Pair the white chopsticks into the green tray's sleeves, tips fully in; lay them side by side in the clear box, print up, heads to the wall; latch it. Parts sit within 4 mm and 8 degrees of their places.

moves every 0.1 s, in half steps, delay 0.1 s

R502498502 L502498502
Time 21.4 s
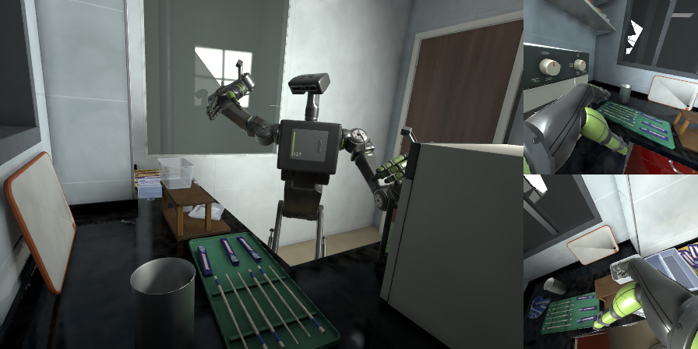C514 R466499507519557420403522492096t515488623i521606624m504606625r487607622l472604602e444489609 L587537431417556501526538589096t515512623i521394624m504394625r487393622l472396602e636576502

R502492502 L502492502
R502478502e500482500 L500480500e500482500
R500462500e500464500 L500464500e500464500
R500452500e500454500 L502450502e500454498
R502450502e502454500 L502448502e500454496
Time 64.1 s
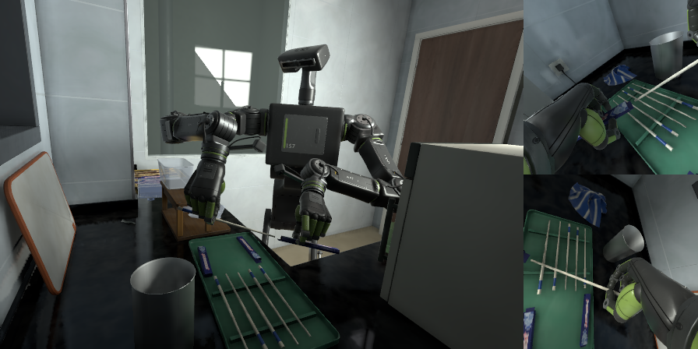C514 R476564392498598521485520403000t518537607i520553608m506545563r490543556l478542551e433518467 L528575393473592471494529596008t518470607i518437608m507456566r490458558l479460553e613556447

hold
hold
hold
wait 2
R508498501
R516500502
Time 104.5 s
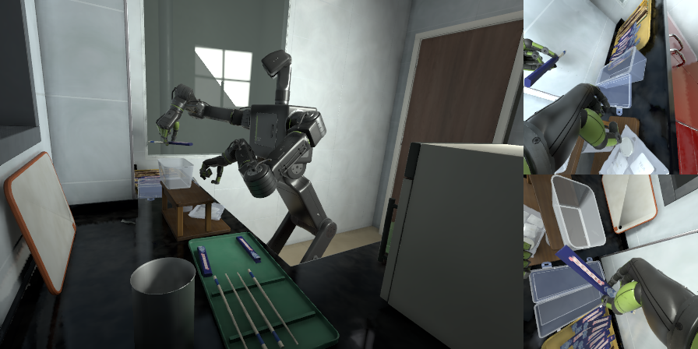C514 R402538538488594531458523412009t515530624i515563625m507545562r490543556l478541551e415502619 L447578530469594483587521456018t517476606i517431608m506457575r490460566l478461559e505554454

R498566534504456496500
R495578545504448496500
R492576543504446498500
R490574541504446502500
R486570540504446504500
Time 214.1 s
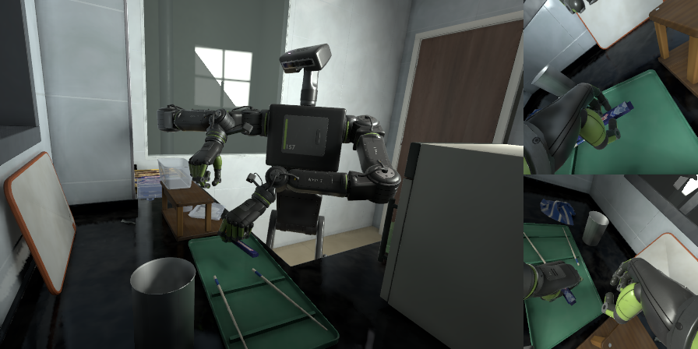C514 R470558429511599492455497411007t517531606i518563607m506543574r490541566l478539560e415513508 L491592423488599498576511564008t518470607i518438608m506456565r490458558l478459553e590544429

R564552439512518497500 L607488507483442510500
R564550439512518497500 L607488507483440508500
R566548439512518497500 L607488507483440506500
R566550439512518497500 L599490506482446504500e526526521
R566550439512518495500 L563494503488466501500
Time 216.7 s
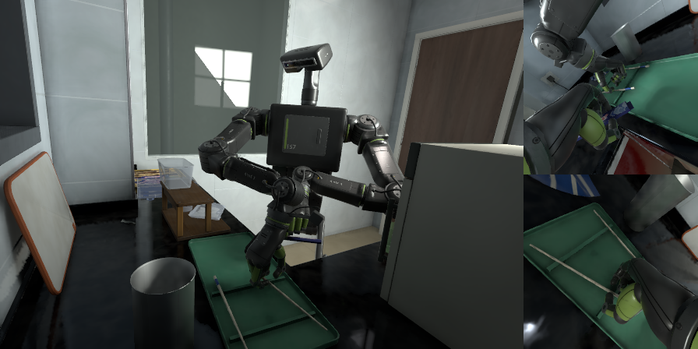C514 R514600388522597514424526440007t517531606i518563607m506543574r490541566l478539560e468536451 L525588423488595470520532593009t518470607i518438608m506455564r490457556l478458551e609557437

hold
R502504498500498500500
R503510494
R503512494
R502510498
R500510502
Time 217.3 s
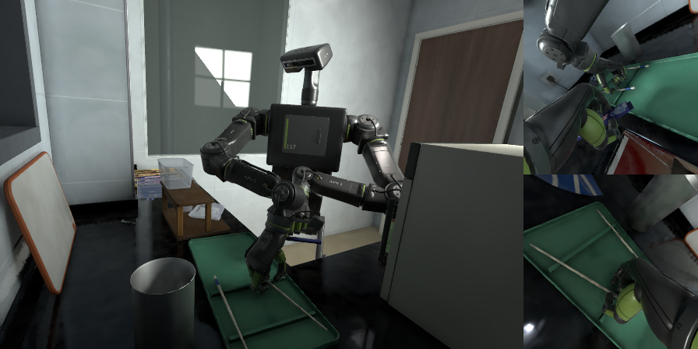C514 R514602386522597514425526439007t517531606i518563607m506543574r490541566l478539560e469537450 L525588423488595470520532593009t518470607i518438608m506455564r490457556l478458551e609557437

R498508502
R500504502
hold
hold
R500498502t500505500i500496500
R500496502
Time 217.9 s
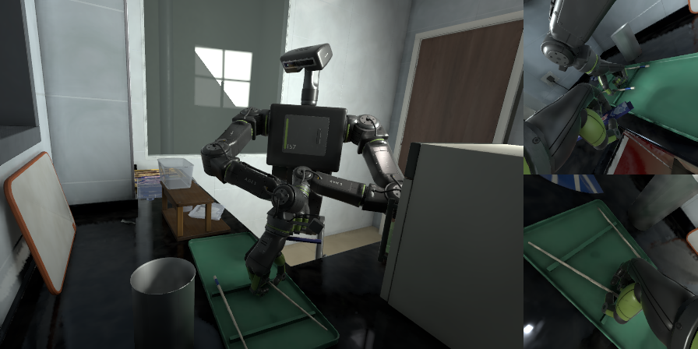C514 R514604387521597514425525439007t517531606i518563607m506543574r490541566l478539560e470538451 L525588423488595470520532593009t518470607i518438608m506455564r490457556l478458551e609557437

Ri500496500e500492498
Ri500495500
Rt500501500
Rt500496500i500495500 L500498502
Ri500495500
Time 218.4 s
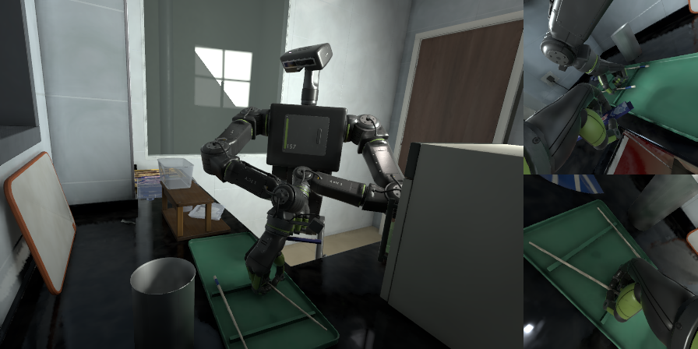C514 R514603386522597514425526439000t517536606i519556608m506543574r490541566l478539560e470537450 L525588423488595470520532593009t518470607i518438608m506455564r490457556l478458551e609557437

hold
Rt500502499i500499499
Rt500504500i500498500
Rt500504500
hold
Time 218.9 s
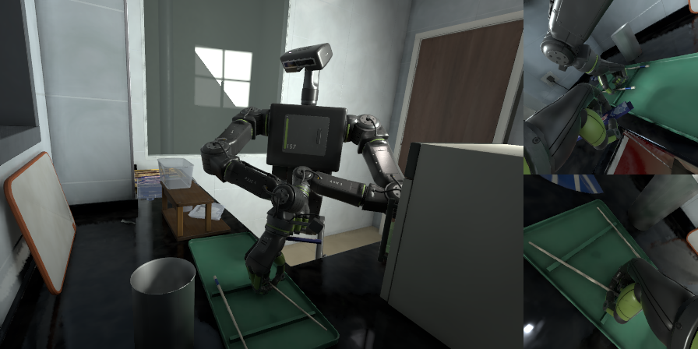C514 R514603387522597514425526439000t517535606i519552608m506543574r490541566l478539560e470537450 L525588423488595470520532593009t518470607i518438608m506455564r490457556l478458551e609557437

Rt500501499i500498498
R500496502t501504498i501496497m500500497r500500498l501500498
R500484502498500498500t501506497i501495496r500500497
R496466502496500496500m500500497l501500497
R476448504496496498500i501494497m500500497r500500497
R453438509498490502500m500500497r500500497l501500498
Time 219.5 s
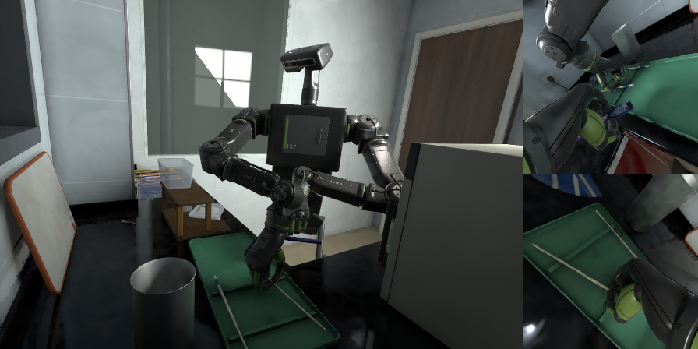C514 R514600386523597513425526439000t518537605i519552608m506543571r490541563l479539557e468535451 L525588423488595470520532593009t518470607i518438608m506455564r490457556l478458551e609557437

R429442511503484506500m500500497l501500498
R413452513505480508500t500506498i501494496m500500497r500500497l500500498e432464525
R403456514503478508500e431464529
R403458514503478510500m500500497r500501497l500500498e435468535 L498496498
R405458514503478510500e443472536 L484492482500498504500
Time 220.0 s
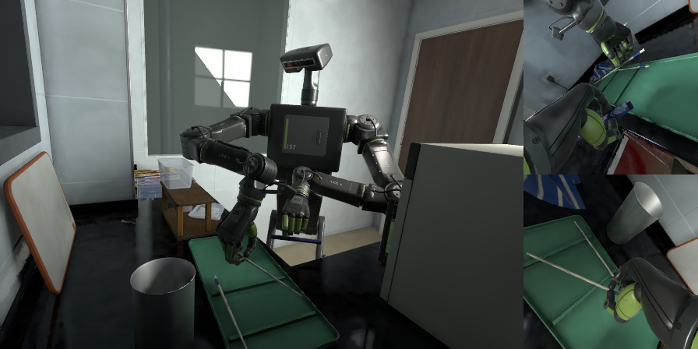C514 R491585389514597517435522427000t517537606i519552608m507544567r490541559l479539554e447525458 L525588423488595470520532593009t518470607i518438608m506455564r490457556l478458551e608557437

R405456514503480510500m500500497r500501498l500501498e446472540 L472490461503498506500
R405456514505480510500e450472541 L465488451503500508500
R405456512505478508500e454472541 L465486449501500508500
R405456512503478508500t501505498m500501499r500501499l500501499e458474541 L465486451501500508500
R405456514503478510500e462476542 L467486453503500510500
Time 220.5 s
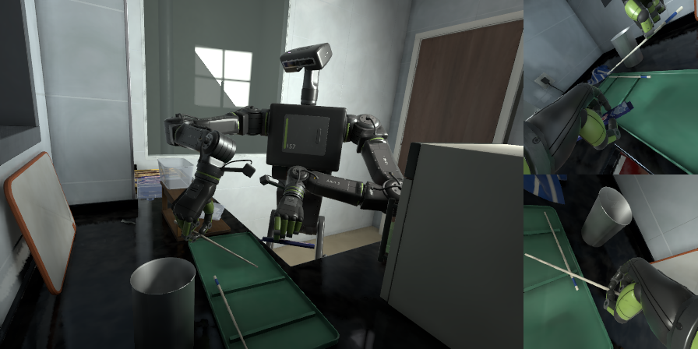C514 R463574393502597522450520416000t517537606i519552608m507544563r490542557l478540552e433517470 L516586411483594471518531593009t518470607i518438608m506455564r490457556l478458551e604554435

R407456516503478510500e466476542 L467484451503498510500
R413460513503480510500 L467486451501498510500
R447480508501486508500 L467488453501500510500
R482496502500490504500 L467486451501500508500
R502504500 L467486451501500508500
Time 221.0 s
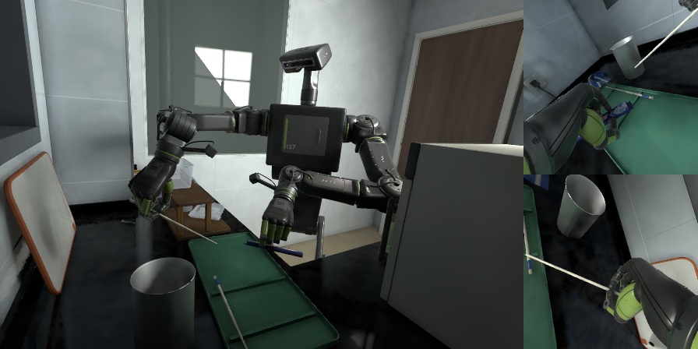C514 R442565395491597524463519409000t517537606i519552608m507545563r490542556l478541551e426513478 L505583398476593474515530594009t518470607i518438608m506455564r490457556l478458551e598551433

L467486451501500510500e471484493
R502498502500500502500 L467486453501498510500e469482493
L469486457501498508500e469484495
L481490474
hold
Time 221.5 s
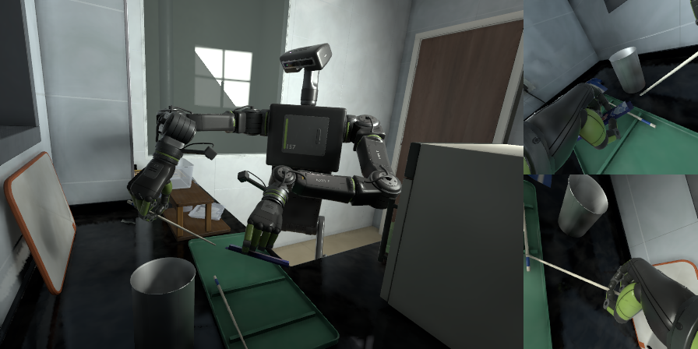C514 R442566395490596524465519408000t517537606i519552608m507545563r490542556l478541551e427514478 L496580385469592475512530595009t518470607i518438608m506455564r490457556l478458551e590547431

hold
hold
Lt499494497m500500499
hold
hold
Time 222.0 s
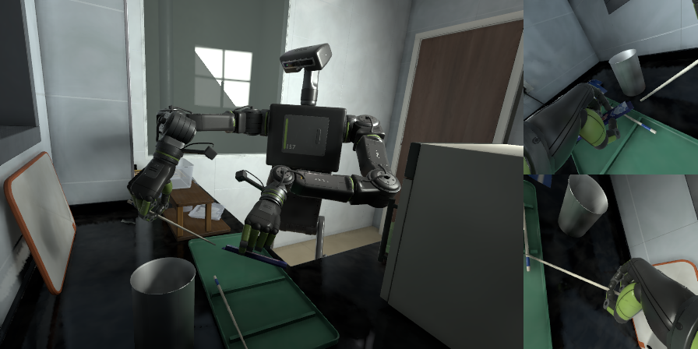C514 R442566395490596524465519408000t517537606i519552608m507545563r490542556l478541551e427514478 L496579384469592475512530595009t518470607i518438608m506455563r490457556l478458551e590548431

hold
L504498502
R504496502
hold
L502496502
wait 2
R510512499497500488500
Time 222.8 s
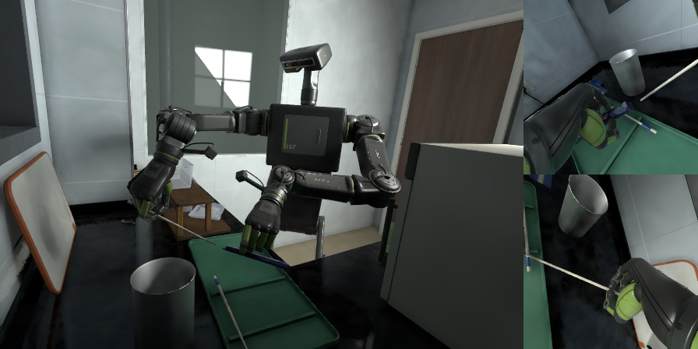C514 R442566395490596524465519408000t517537606i519552608m507545563r490542556l478541551e427514478 L496579384469592475512530595009t518470607i518438608m506455563r490457556l478458551e590548431

R516524496496498478500
R510518499496498484500
hold
hold
hold
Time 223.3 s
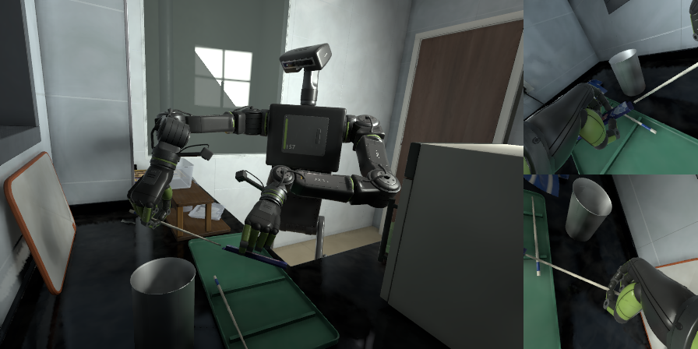C514 R444570394500598522468520408000t517537606i519552608m507545563r490542556l478541551e426516479 L496579384469592475512530595009t518470607i518438608m506455563r490457556l478458551e590548431

hold
R510498499
R518500498500502502500
R522502500
R524502499
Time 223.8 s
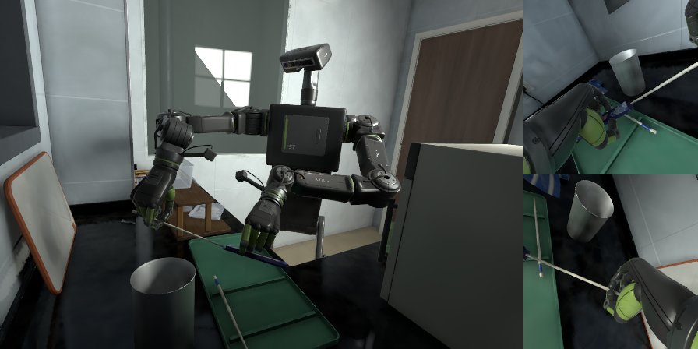C514 R447570394499598522467520408000t517537606i519552608m507545563r490542556l478541551e427516478 L496579384469592475512530595009t518470607i518438608m506455563r490457556l478458551e590548431

R528504497
R532506495500498498500
R533510492499498494500
R537512490499498492500
R541510492499498494500
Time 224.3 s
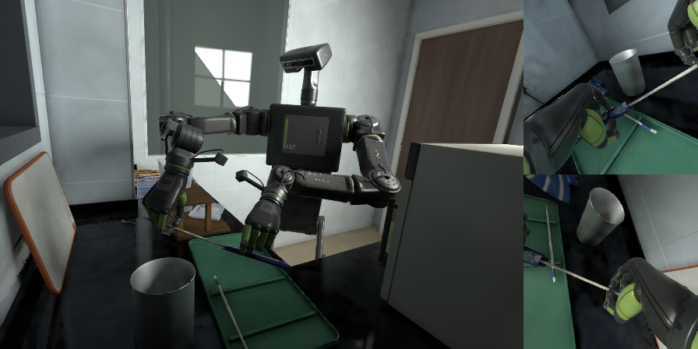C514 R455573391502598522469521407000t517537606i519552608m507545563r490542556l478541551e429518474 L496579384469592475512530595009t518470607i518438608m506455563r490457556l478458551e590548431

R546508493
R550508493e520502476
R548508493e520498476
R530502495e513504487
R512500501500500498500e505502493
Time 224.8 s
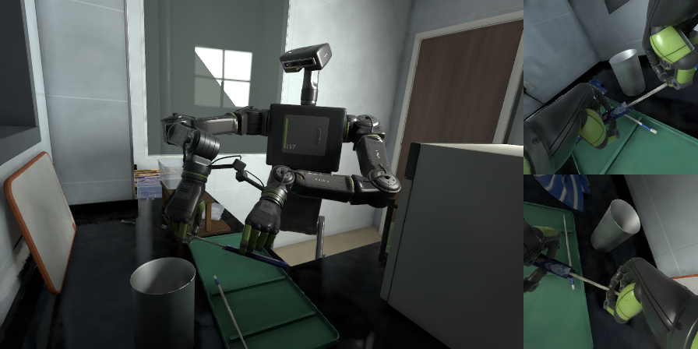C514 R466576389503598522469521407000t517537606i519552608m507545563r490542556l478541551e433519470 L496579384469592475512530595009t518470607i518438608m506455563r490457556l478458551e590547431

R502496502
hold
hold
hold
Rt501504499i501495497
R502498502t500501500i500498499
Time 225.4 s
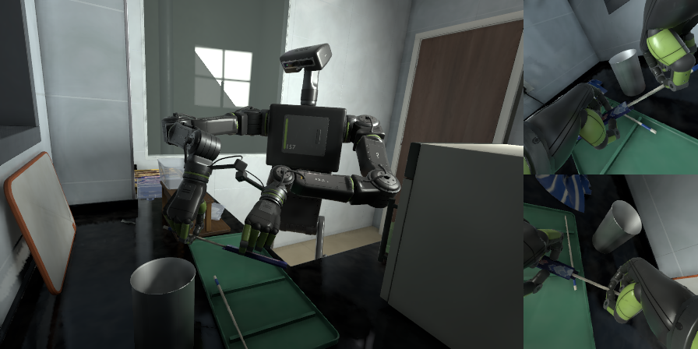C514 R466576389504598522470522407000t517537606i519552608m507545563r490542556l478541551e434519469 L496579384469592475512530595009t518470607i518438608m506455563r490457556l478458551e590548431

Rt500499500i500501500
Rt500497500i500503500
Rt500495501i499505500
Rt500491501i498511499m500499505r500500503l500499501
Rt500497500i499509500m500498507r500499504l501498505
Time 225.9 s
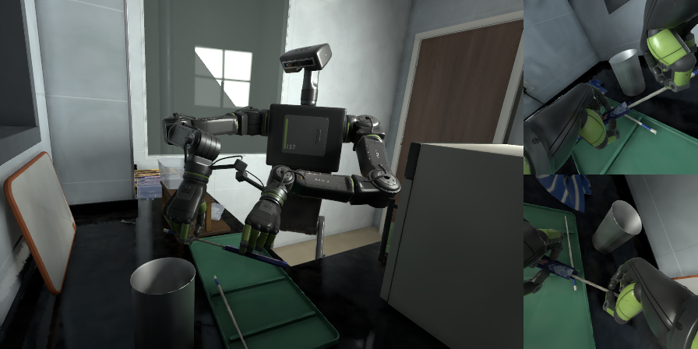C514 R466576389504598522470522407000t517534606i519554608m507545563r490542556l478541551e434519469 L496579384469592475512530595009t517470607i518438608m506455563r490457556l478458551e590548431

Ri499505500m500499509r500498507l500499504
Ri500501500m500500506l501499503
Rm500501504r500500503l500500502
Rr500500502
Rm500500502r500500502l500500502
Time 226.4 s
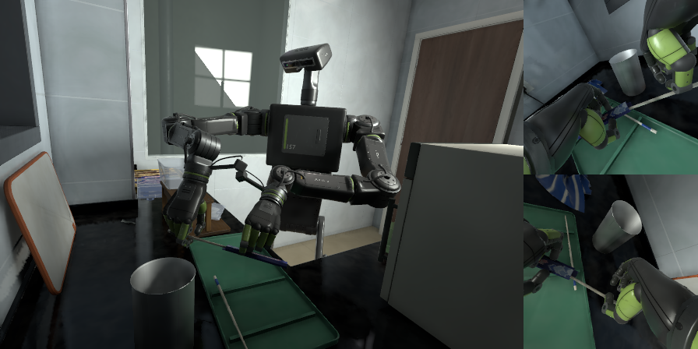C514 R466576389504598522470522407007t517531606i518563608m507544573r490541564l478539557e434519469 L496579384469592475512530595009t517470607i518438608m506455563r490457556l478458551e590548431

R502494502
R502480498r500500502l501500502
R496466496
R476464501
R452468507l500500501
R439472510
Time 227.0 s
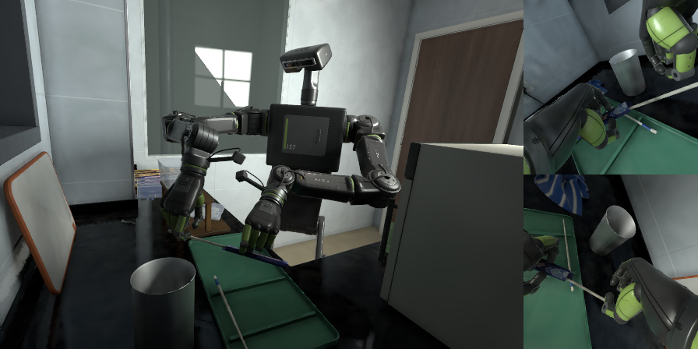C514 R462570389504598522470522407007t517531606i518563608m507543574r490540566l479539559e432516471 L496579384469592475512530595009t517470607i518438608m506455563r490457556l478458551e590548431

R431474513
R435480513
R441484512
R443486512
R449486513 L506494497500498504500
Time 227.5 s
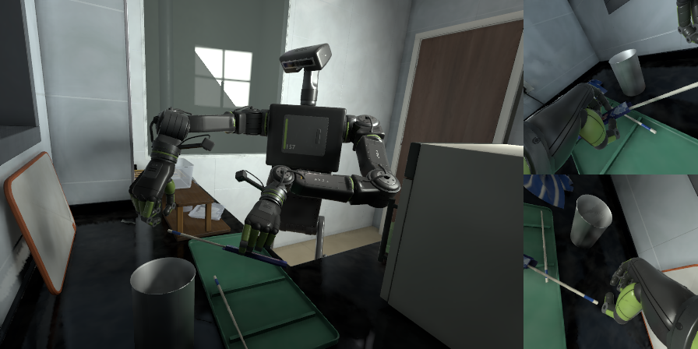C514 R446565391504598522470522407007t517531606i518563608m507543574r490540566l479539560e427515477 L496579384469592475512530595009t517470607i518438608m506455563r490457556l478458551e590548431

R469490509 L519470474506490521500
L535444450514480539500
L542432439517476545500
R510500499498502502500 L542432437515474547500
R537520490491518507500e509504487 L540432440513474547500e524496498
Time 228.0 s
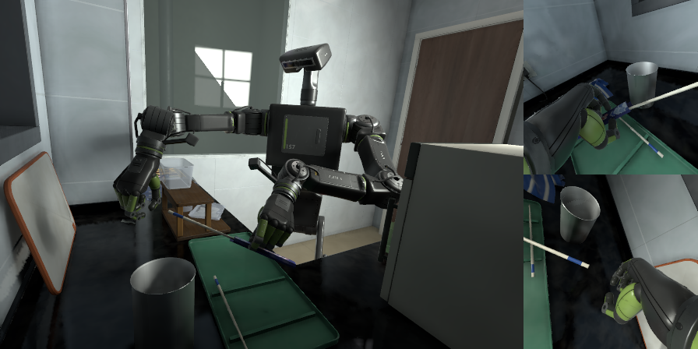C514 R438564393504598522470522407007t517531606i518563608m507543574r490540566l479539560e425515480 L501569375452584477493523597009t517470607i518438608m506455563r490457556l478458551e597548431

R570540479483534512500e521514470 L538432442511474547500e520496498
R588548473479540514500e535524452 L538434444507472548500e512504503
R589550471480540516500e548530441 L538438444501468548500e503512506
R587548471480540516500e561534433 L537438446497466547500
R588550473479542514500e575538430 L533440450497468547500
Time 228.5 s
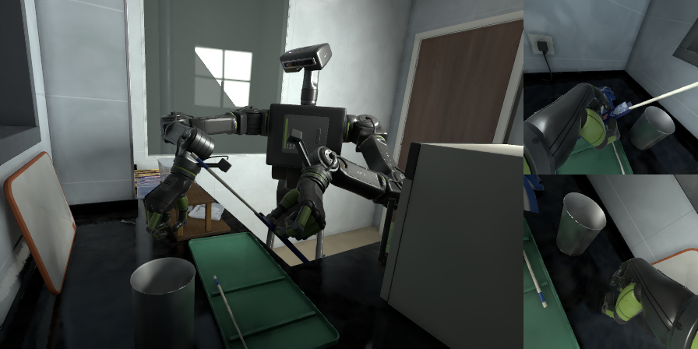C514 R455574386498600507443504418007t517531606i518563608m507543574r490540566l479539560e432519471 L510550358426558466462504592009t517470607i518438608m506455563r490457556l478458551e602549431

R588550473479542514500 L531440451497468547500
R587550471479542514500 L529444453496468543500
R587550469479540514500 L519466472497480526500
R581552471481538514500 L507486493
R557550484487526509500 L502496502
